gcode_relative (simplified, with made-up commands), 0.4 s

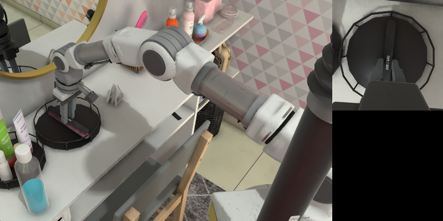R 519 488 44, 12 12 -99, 71 -71 0, 17. Camera -341 371 888, 71 -15 -69, -14 -99 7

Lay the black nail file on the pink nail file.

G91 G1 X0.1 Y0.1 Z-10.1 A0.3 B-0.1 C0.0 S33.9
